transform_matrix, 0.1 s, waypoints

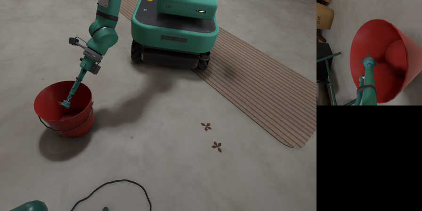R 749 -395 151, 67 -38 -63, -70 -6 -71, 0. Camera 1112 -60 685, -62 3 -78, -9 99 10
matrix: -0.233 -0.701 0.674 0.749 -0.921 -0.063 -0.385 -0.395 0.312 -0.710 -0.631 0.151; gripper: 0.000

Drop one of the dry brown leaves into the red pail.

matrix: -0.226 -0.705 0.673 0.748 -0.922 -0.068 -0.381 -0.394 0.314 -0.706 -0.634 0.152; gripper: 0.040
